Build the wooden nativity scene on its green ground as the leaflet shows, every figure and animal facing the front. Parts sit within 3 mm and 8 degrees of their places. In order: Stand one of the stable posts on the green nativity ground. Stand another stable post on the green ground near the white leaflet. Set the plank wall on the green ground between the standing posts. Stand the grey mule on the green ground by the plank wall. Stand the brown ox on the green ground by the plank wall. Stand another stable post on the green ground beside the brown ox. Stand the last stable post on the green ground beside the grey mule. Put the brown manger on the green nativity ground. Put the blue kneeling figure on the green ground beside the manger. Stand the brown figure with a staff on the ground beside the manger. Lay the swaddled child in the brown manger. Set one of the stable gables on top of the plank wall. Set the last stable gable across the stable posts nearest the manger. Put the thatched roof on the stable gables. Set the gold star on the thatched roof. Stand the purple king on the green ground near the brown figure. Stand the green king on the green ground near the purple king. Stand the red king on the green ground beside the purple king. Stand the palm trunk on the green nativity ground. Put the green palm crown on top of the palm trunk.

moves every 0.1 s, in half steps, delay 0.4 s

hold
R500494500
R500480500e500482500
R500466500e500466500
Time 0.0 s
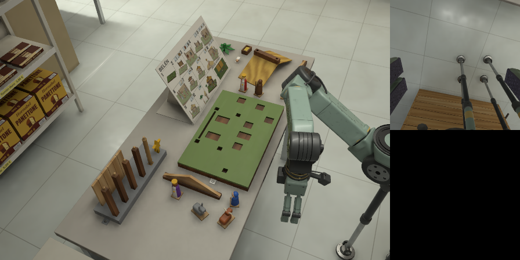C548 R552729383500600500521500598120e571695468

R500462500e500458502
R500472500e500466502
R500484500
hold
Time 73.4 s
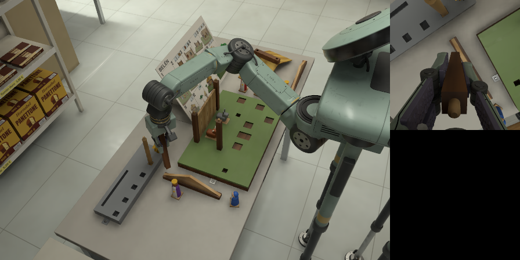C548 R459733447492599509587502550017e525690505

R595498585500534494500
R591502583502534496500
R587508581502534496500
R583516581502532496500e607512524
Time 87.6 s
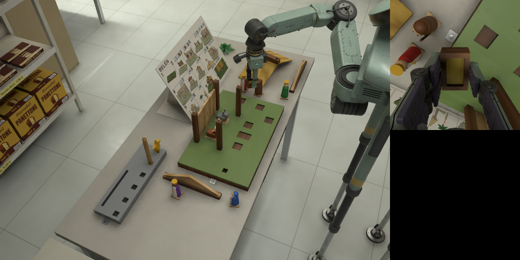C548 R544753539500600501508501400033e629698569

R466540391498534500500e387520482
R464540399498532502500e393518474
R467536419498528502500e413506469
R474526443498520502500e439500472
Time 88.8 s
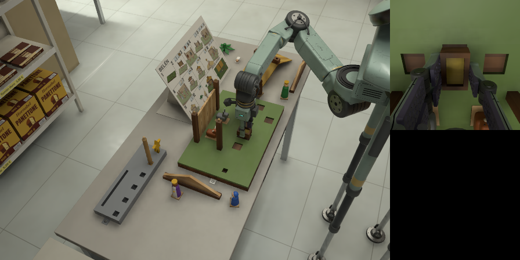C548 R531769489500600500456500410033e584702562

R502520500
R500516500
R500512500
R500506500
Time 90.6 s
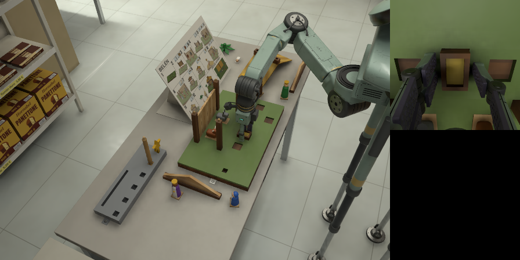C548 R531774489499600501457500410048e583704562

R497462422500498502500e437510466
R494466398500498502500e420494443
R488472386500498502500e413480423
R482478383500496500500e405506417
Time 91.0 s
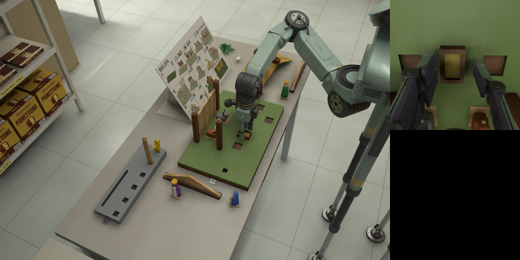C548 R531769488499600501457500410048e583701560

R476486385e407518411
R472492387498496500500e423506407
R470492385498494500500e434494400
R468494385e442496394
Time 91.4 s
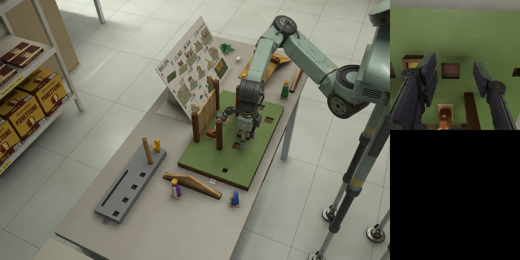C548 R530761467498600501458500409048e567699549

R466496389498496498500
R468498395498494498500
R473498415
R480498441
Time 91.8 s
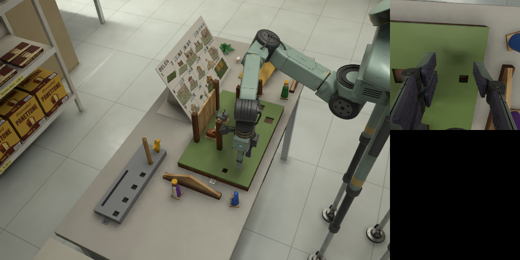C548 R525758445498600501460500408048e549701528

R489498468498498502500
hold
hold
R500500502500500500500
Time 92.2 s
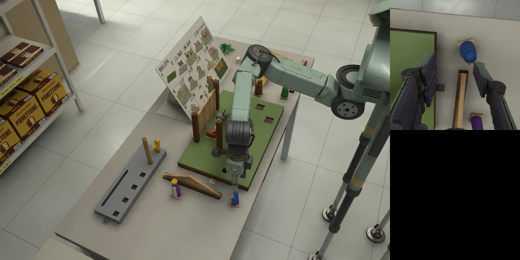C548 R517757420500600501464501407048e540701507

hold
R500504500
R498524502
R498546504
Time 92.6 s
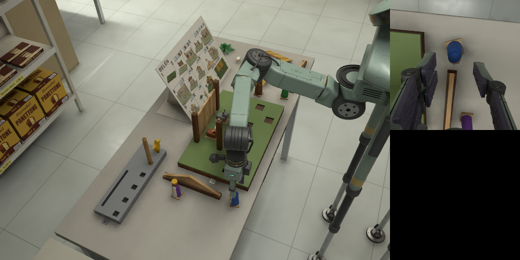C548 R516757416500600500465500407048e539701503

R498556502
R500556500
R500546500
R502536500
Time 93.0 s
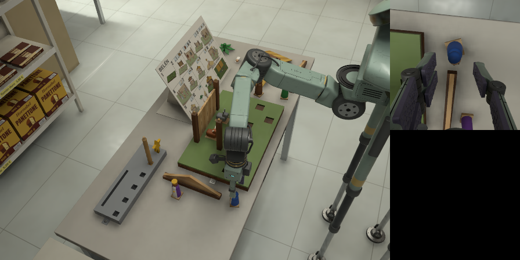C548 R516759416500600500465500406048e539702503

R500530500
R500524500
R500514500
hold
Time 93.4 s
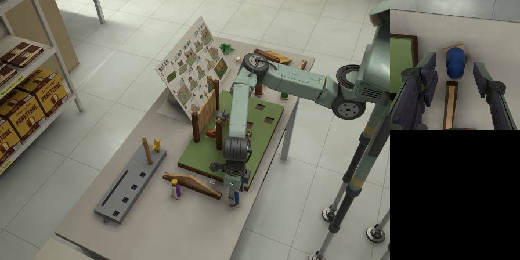C548 R516770416500600500465500406048e537707503

hold
R500500500500500500460
R500500500500500500460
R500500500500500500460
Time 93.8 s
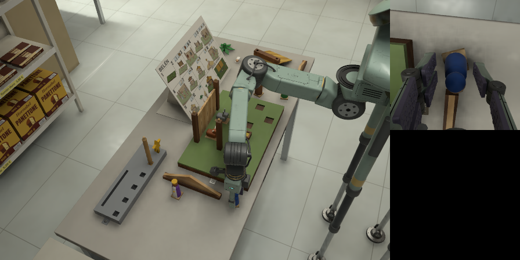C548 R516776416500600500465500407048e537709504

R500500500500500500460
R500500500500500500464
hold
hold
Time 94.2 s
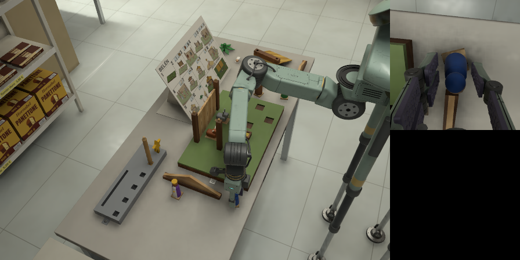C548 R516776416500600500465500407040e537709504

hold
hold
hold
hold
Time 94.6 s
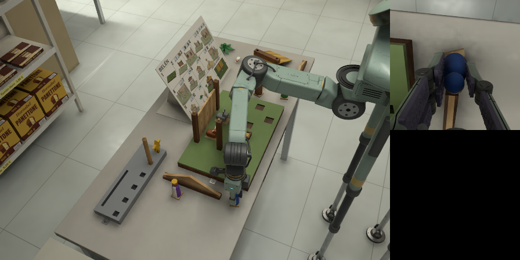C548 R516776416500600500465500407026e537709504

hold
R500480502500498500500
R500462504500494500500
R502456512500482500500
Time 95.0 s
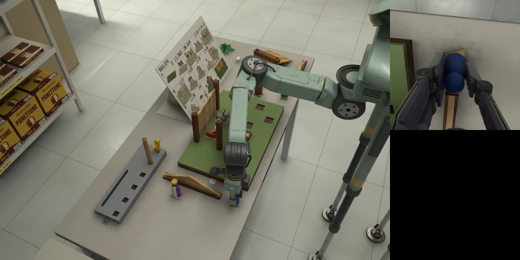C548 R516776416500600500465500407025e537709504

R503462522502466500500
R503468536504450500500
R508472542504440498500e507506534
R508478548502436498500e509508540
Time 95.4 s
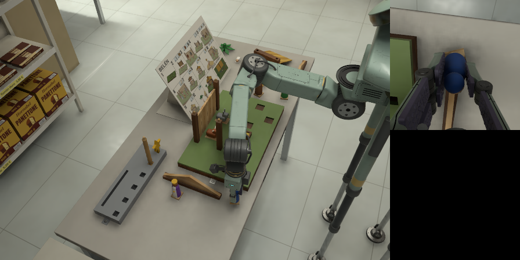C548 R516771417500600500468500405025e537707504

R508484550502434498500e512508544
R508488552502432498500
R510492552502432498500
R508498552500432498500
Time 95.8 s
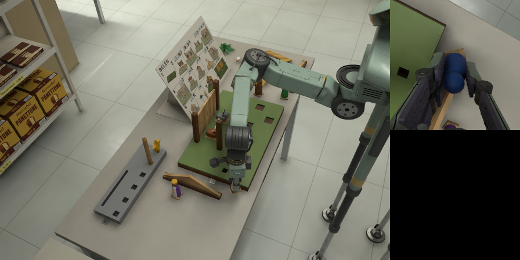C548 R517764424500600502506502400025e539706510

R508498552500432498500
R510500554500432498500
R510500552500432498500
R508502552500434498500
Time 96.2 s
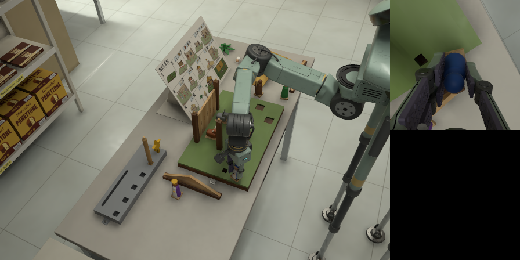C548 R519761435499600502553502415025e542708520

R508502552500432498500e528506545
R508504550500432500500e532494543
R508504550500432500500e532502543
R506504552500434498500
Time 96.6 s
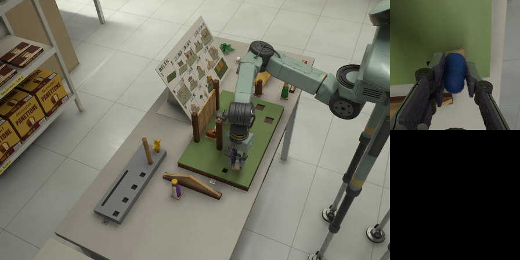C548 R521761447499600502588501452025e547712530

R504506550500434498500
R504506548500432498500e533498537
R504508548500432500500e537492537
R502508548500434500500
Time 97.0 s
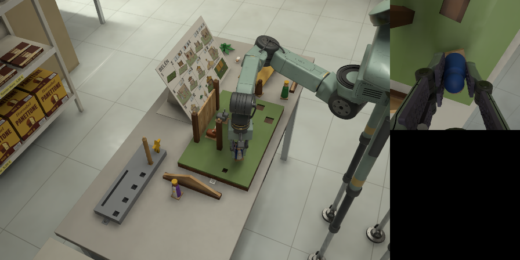C548 R523762458499600501600501501025e553713540

R500508544500438498500
R497506536500450498500
R497506524500462500500e516498513
R499504514500478500500e512488508
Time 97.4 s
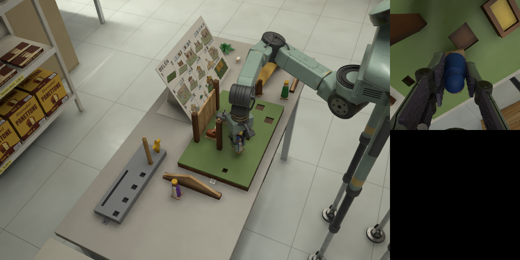C548 R523764469499600500587501548025e560715549

hold
hold
hold
hold
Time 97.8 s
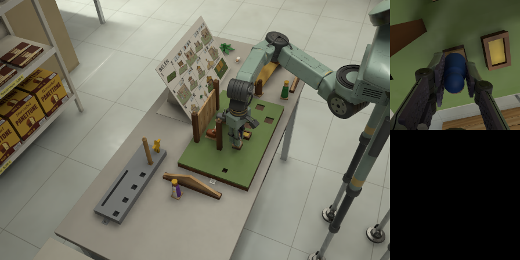C548 R523765476500600500566500575025e565718554

R500508500
R500516498500498502500
R500520498
R500518500
R500516500
R500512500
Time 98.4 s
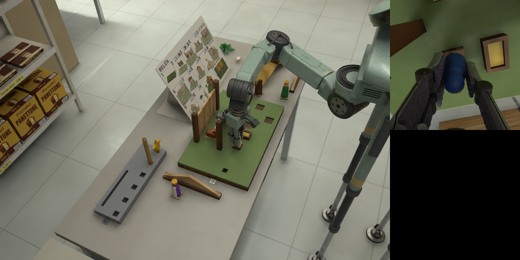C548 R523766476500600500565500576025e566718554

hold
R500504500
hold
hold
